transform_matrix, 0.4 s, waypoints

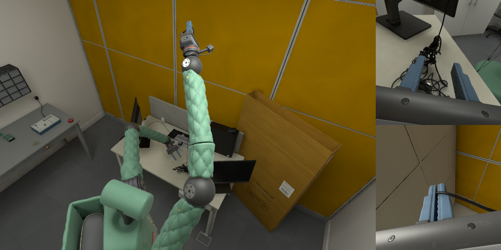R 463 514 1451, 15 84 53, 49 40 -78, 2. L 462 783 147, 36 -87 -34, -93 -35 -8, 44. Camera 199 -455 1793, 20 69 -69, 97 -25 3
right matrix: 0.859 0.489 0.153 0.463 -0.376 0.398 0.837 0.514 0.349 -0.776 0.525 1.451; gripper: 0.002
left matrix: 0.051 -0.932 0.358 0.462 -0.347 -0.352 -0.869 0.783 0.936 -0.080 -0.342 0.147; gripper: 0.044

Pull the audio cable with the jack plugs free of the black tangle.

right matrix: 0.859 0.489 0.153 0.463 -0.376 0.398 0.837 0.514 0.348 -0.776 0.525 1.451; gripper: 0.000
left matrix: 0.089 -0.929 0.360 0.481 -0.413 -0.363 -0.835 0.733 0.907 -0.075 -0.416 0.160; gripper: 0.036
